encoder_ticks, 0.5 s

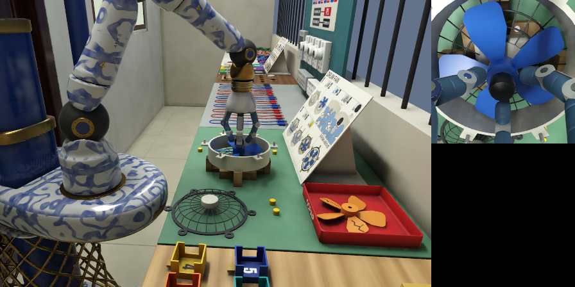R joints -38 18 8 109 -3 53 62, 358 293 906, 0 0 -100, 97 -25 0, 39, tips 0 -28 147, 24 14 147, -24 13 146. Torso joints 454. Base. Camera 612 -569 1256, -33 87 -38, 93 36 1
1618,2253,2139,3291,2011,2649,2751,39,0,-28,147,24,14,147,-24,13,146,454,0,0,2048

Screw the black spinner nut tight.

1738,2264,2280,3289,1958,2656,2013,30,0,-23,145,18,11,145,-18,10,144,454,0,0,2048
